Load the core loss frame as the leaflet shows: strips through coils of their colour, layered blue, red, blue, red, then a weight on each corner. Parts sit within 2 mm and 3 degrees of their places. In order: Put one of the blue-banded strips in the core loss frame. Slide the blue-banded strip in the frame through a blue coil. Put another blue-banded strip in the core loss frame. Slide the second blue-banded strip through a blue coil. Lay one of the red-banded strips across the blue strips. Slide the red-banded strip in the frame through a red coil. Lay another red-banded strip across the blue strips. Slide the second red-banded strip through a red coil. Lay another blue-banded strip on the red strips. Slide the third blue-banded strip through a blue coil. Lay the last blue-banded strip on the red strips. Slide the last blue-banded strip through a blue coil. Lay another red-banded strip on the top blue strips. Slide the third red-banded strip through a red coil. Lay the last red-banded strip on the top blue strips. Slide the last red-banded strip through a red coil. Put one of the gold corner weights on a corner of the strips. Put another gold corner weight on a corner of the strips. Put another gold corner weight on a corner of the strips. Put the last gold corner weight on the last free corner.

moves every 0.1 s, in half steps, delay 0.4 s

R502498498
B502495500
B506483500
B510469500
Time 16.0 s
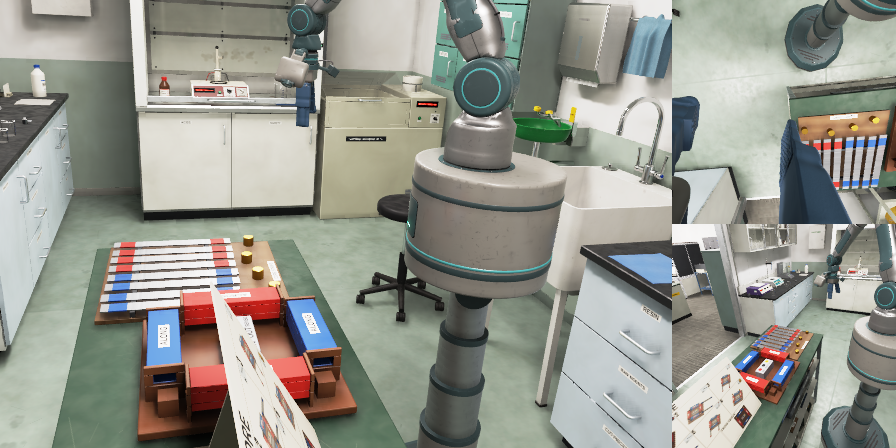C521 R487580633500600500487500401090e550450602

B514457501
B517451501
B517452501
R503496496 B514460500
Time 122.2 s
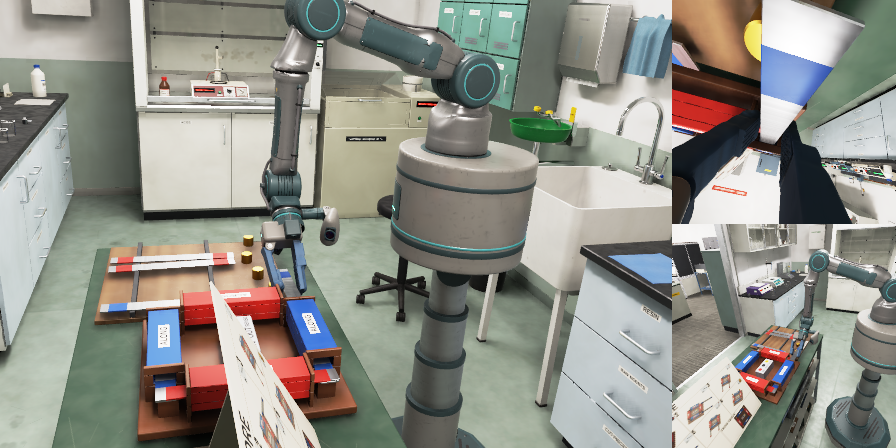C521 R493643521521563425596499527029e495509576

hold
hold
R503498503500500500510
R503498503500500500508
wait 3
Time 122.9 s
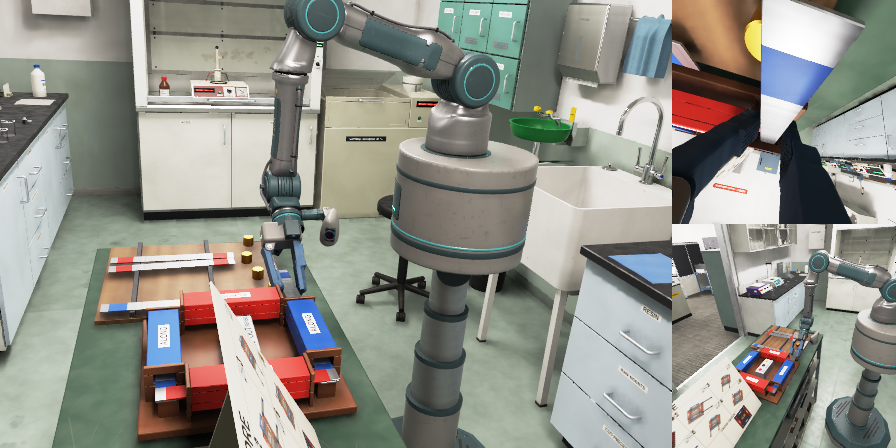C521 R493643521521562424596500527029e494510576

R502492509
R502484519
R497476534
R489472547
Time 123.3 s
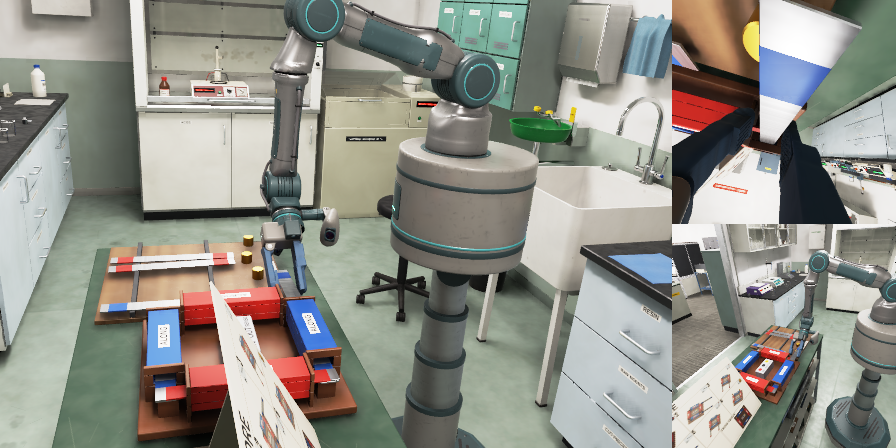C521 R493644521521562424596500527037e494510576

R476480558
R466492564496500499500
R461502567
R463504567496500499500
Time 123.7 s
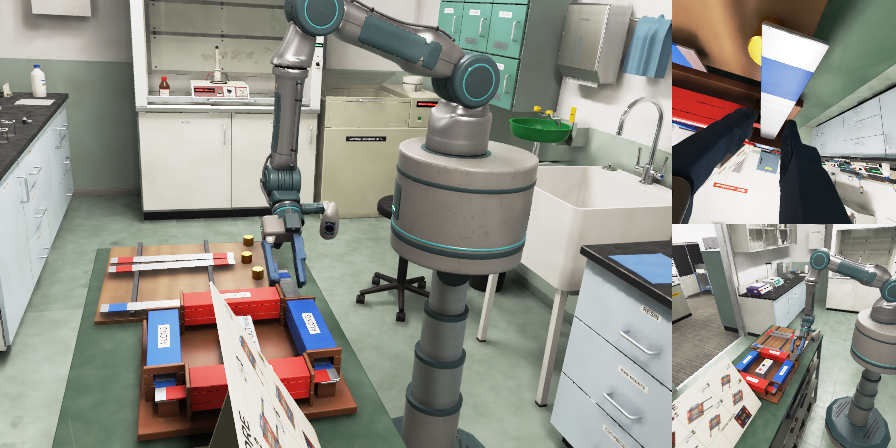C521 R492640526521562424596500526037e494507579

R470506561494500499500
R478510552
R487512538498500500500
R493508523498500500500
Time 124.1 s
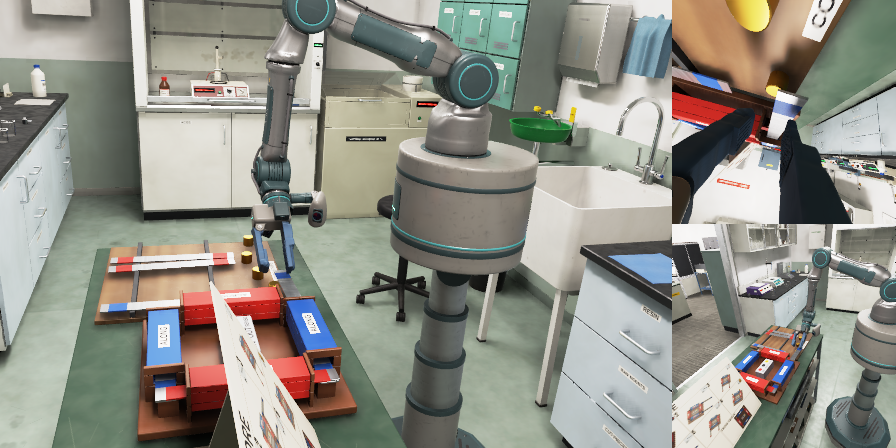C521 R484639540521560423596500526037e491507591

R500504510
hold
hold
R504504499500500500463
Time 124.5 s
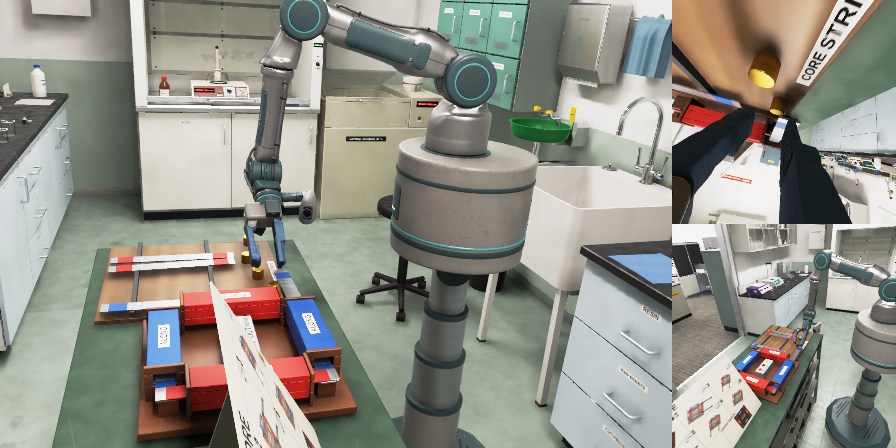C521 R480641549522558421596500527037e487511602

R505510497500500502500
R506508491
R508502483502500500500
R511496472506500502500
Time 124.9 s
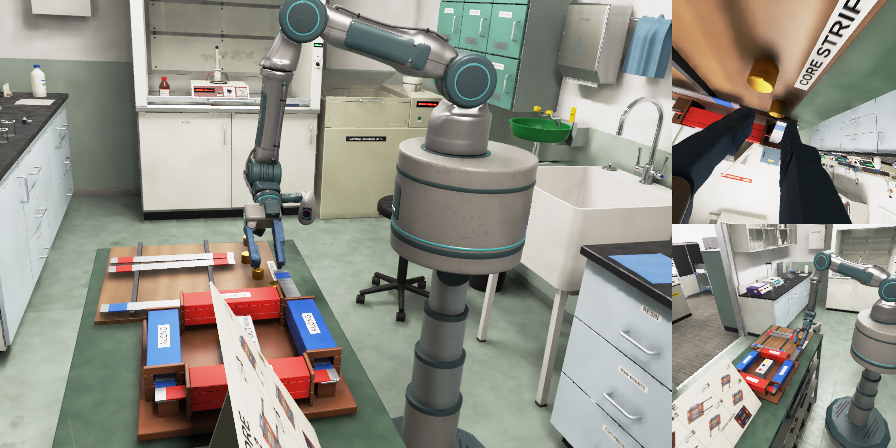C521 R480642550522557421596499526037e487512603

R513494462510500502500
R515492456510500502500
R514492458507500504500
R513492462509500504500
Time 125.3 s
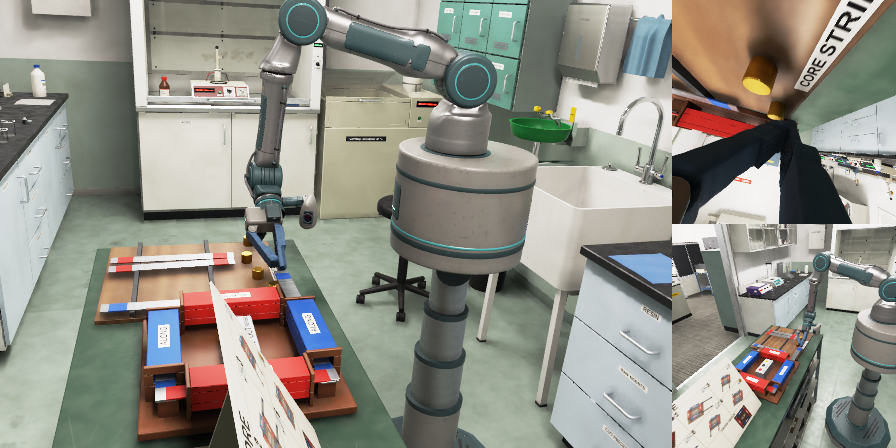C521 R481644548522558422596500526000e487514601

R513492466515500504500
R513496466525500507500
R513498464531500510500
R514498462534500511500
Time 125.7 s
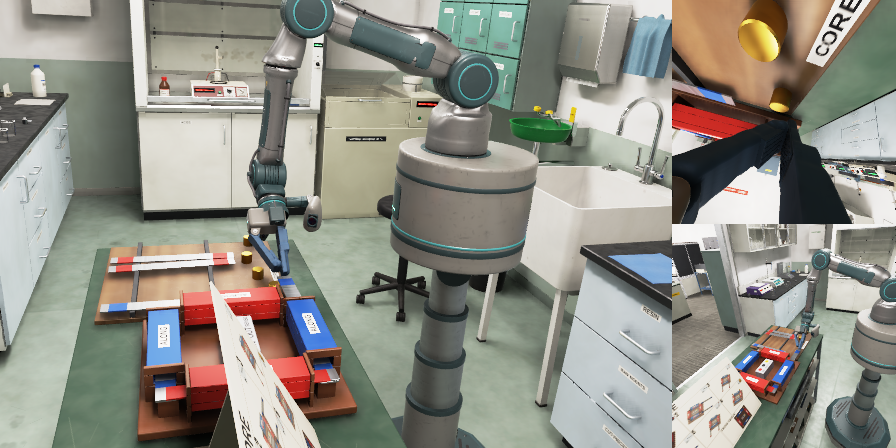C521 R483643538520564426596500527000e490509592

R511496466533500509500
R510498472523500506500
R508502479514500504500
R509504482
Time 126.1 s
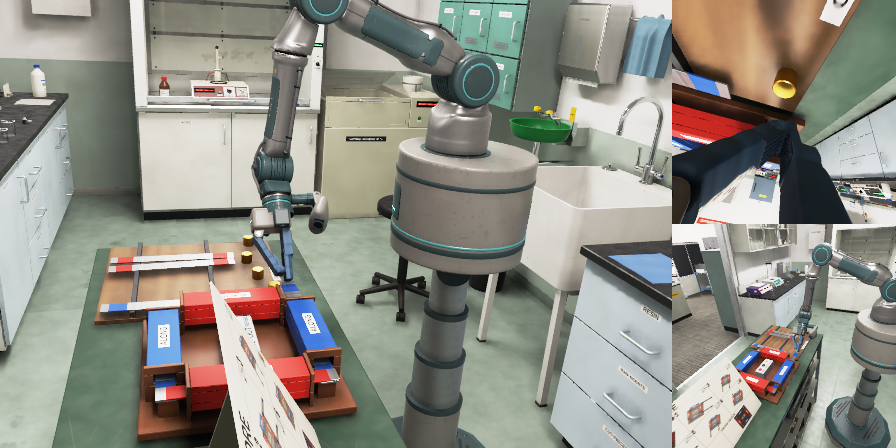C521 R485643531517578439596500526000e496501580

R509504480
R510504478
R511504476
R510502478494500498500
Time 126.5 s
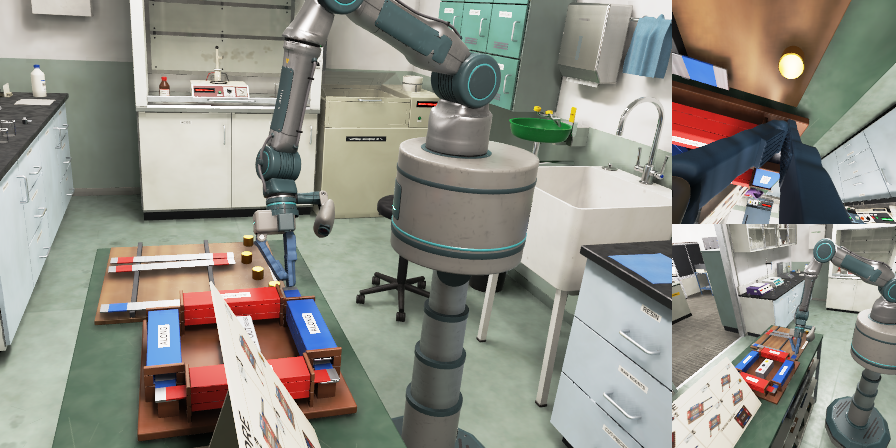C521 R487643525513586452596500526000e503496569

R508500484486500496500
R507498487477500494500
R505498487471500492500
R505496489475500493500
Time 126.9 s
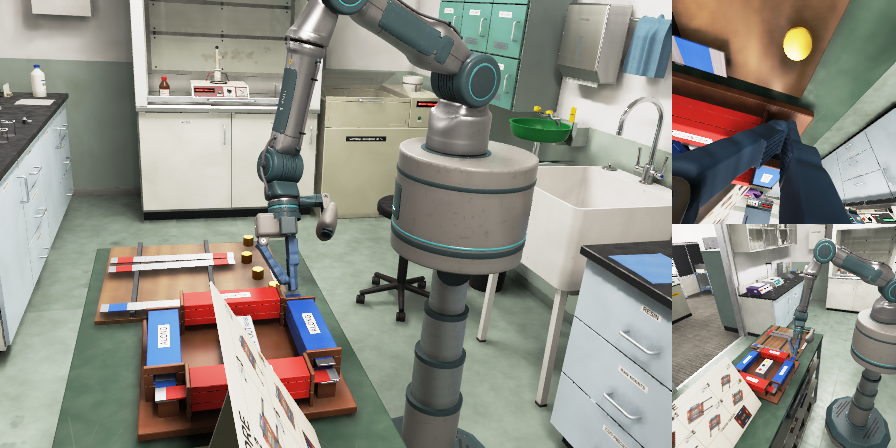C521 R488642521513587452596500526000e505496566

R504496493481500495500
R504496493486500499500
R504498493490500498500
R505498495
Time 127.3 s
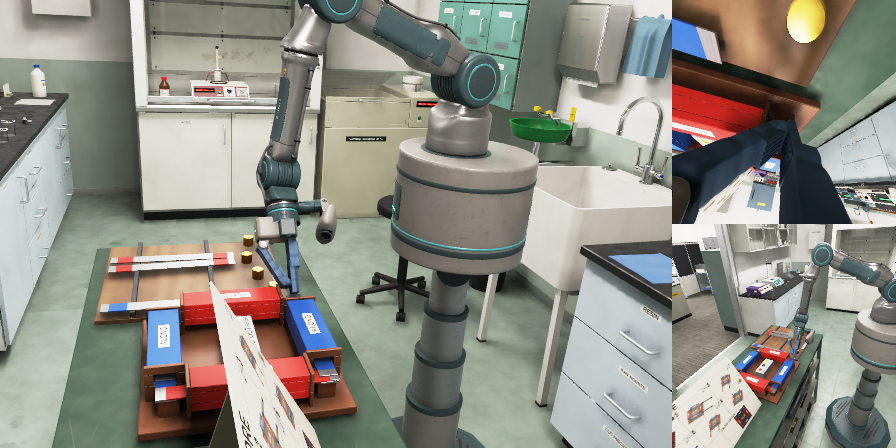C521 R489642516517577438596500526000e502500568

hold
hold
R502498500
hold
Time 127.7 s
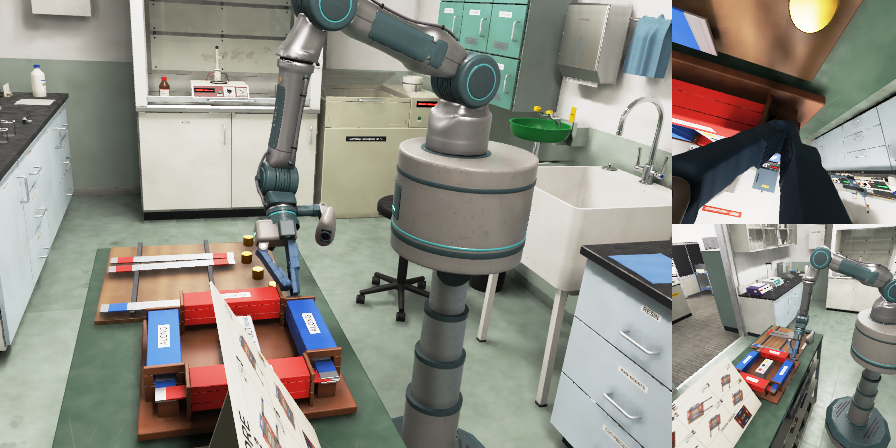C521 R490642515519571432596500527000e499504569

R502498499
R503498497
hold
R502496500
R501490511
R497482520498500501500
R497468522494500501500
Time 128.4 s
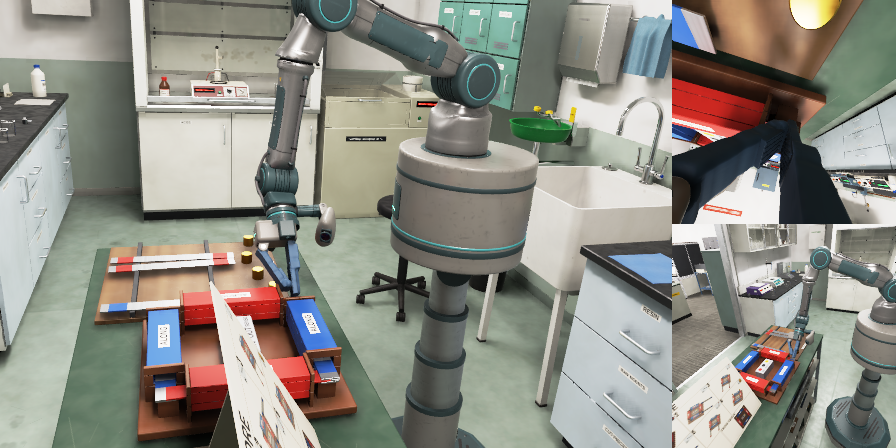C521 R490642514519571432596500526000e499504569

R499460520492500498500
R501464513494500498500
R500476506496500499500
R501488502
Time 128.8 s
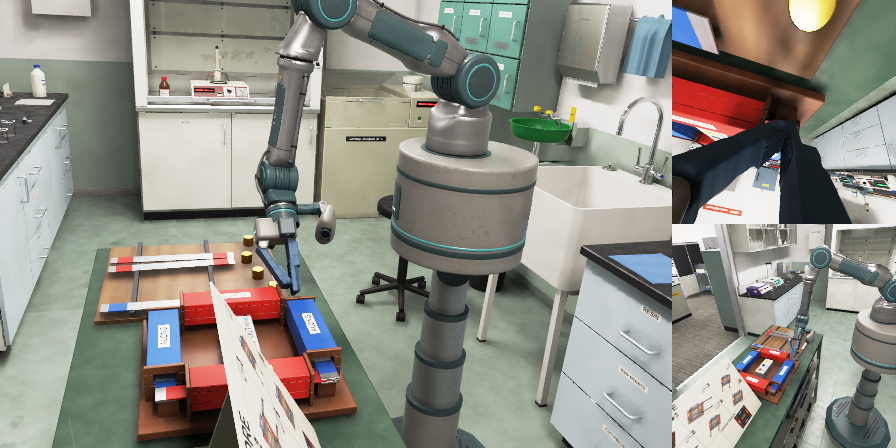C521 R489640516519570432596500526000e499503571

hold
hold
hold
R494492500500508500534
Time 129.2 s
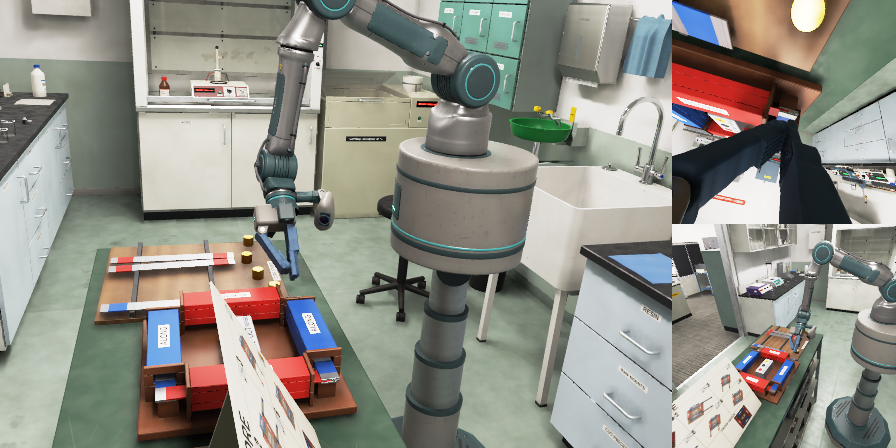C521 R489634519519567429596500526000e500498574

R482486499500518500500
R470482497500528500500
R462484495500534500500
R459490493498538500500
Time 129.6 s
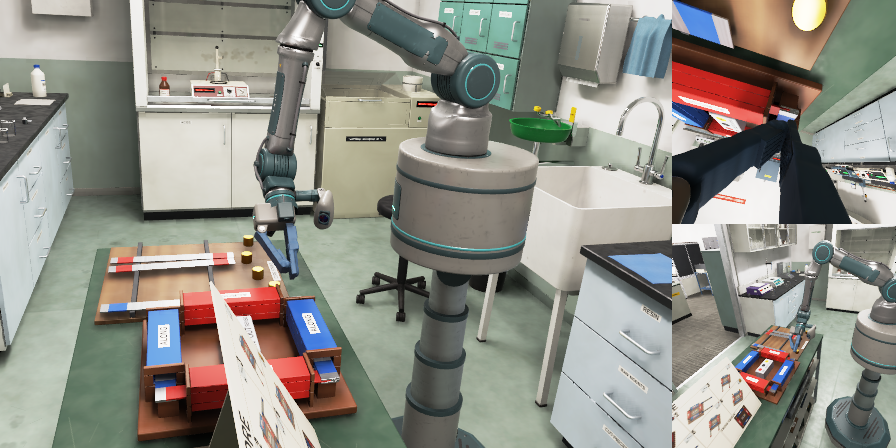C521 R489634519519567429596500526000e500498575

R456496494498538502500
R456498495500538502500
R457496496500538500500
R459496496500540500500
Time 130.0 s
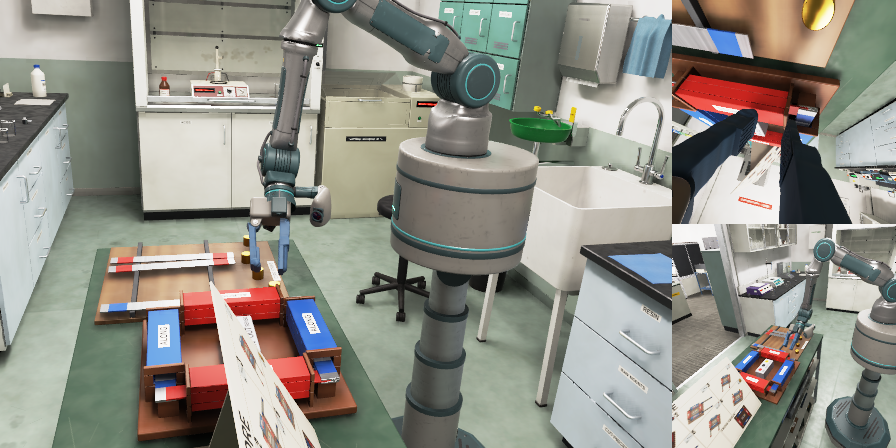C521 R481631517504567426600499504034e501495575

R458498496500540502500
R457498497501538502500
R458496497501538502500
R457496498500540500500
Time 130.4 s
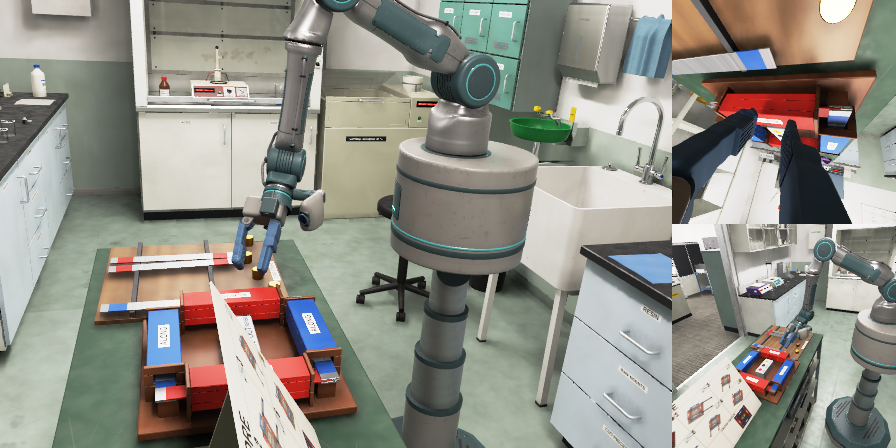C521 R472631516485567427598499480034e502495573

R457496497500538500500
R457498498501538502500
R459496497500538503500
R460496498500540503500
